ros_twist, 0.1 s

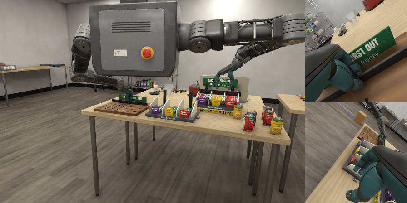R 373 -398 237, 0 0 -100, 14 99 0, 49, tips 15 15 124, 21 79 126, 4 79 125, -13 79 122. L 689 278 40, 17 -4 -99, -97 18 -17, 4, tips 15 -35 125, 24 -54 126, 6 -54 126, -10 -40 66. Base. Camera -834 -244 431, 95 21 -24, 21 -98 0

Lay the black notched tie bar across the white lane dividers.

right_twist: {linear: {x: 0.000, y: 0.000, z: 0.000}, angular: {x: 0.00, y: 0.00, z: 0.00}}
right_gripper: {position: 0.049}
right_thumb: {thumb_x: 0.000, thumb_y: 0.000, thumb_z: 0.000}
right_index: {index_x: 0.000, index_y: 0.000, index_z: 0.000}
right_middle: {middle_x: 0.000, middle_y: 0.000, middle_z: 0.000}
right_ring: {ring_x: 0.000, ring_y: 0.000, ring_z: 0.000}
left_twist: {linear: {x: 0.000, y: 0.000, z: 0.000}, angular: {x: 0.00, y: 0.00, z: 0.00}}
left_gripper: {position: 0.000}
left_thumb: {thumb_x: 0.020, thumb_y: -0.165, thumb_z: -0.109}
left_index: {index_x: -0.023, index_y: 0.080, index_z: -0.048}
left_middle: {middle_x: 0.000, middle_y: 0.082, middle_z: -0.047}
left_ring: {ring_x: 0.000, ring_y: 0.000, ring_z: -0.010}
cmd_vel: {linear: {x: 0.000, y: 0.000}, angular: {z: 0.00}}
